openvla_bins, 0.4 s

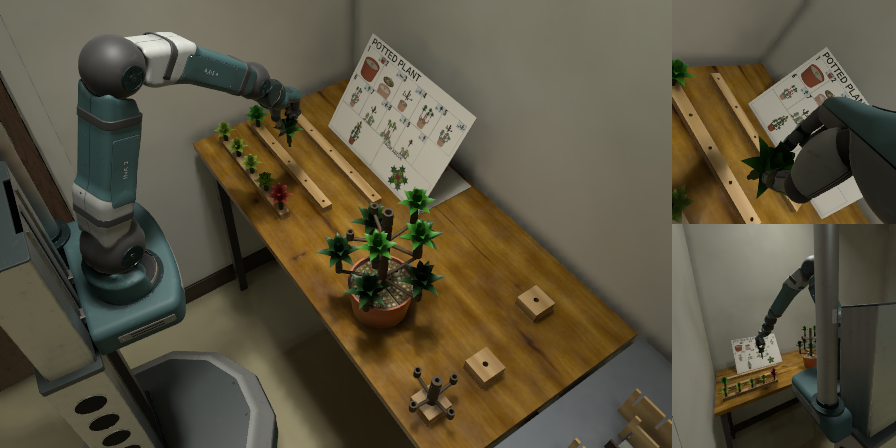R -116 -240 1476, 1 64 77, 58 -63 51, 10, tips 16 30 123, 15 65 125, 6 45 62. Base. Camera 1976, 0 -64 -77

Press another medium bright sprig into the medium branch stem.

153 154 62 128 148 152 0 128 128 128 128 128 128 128 128 128 128 128 128
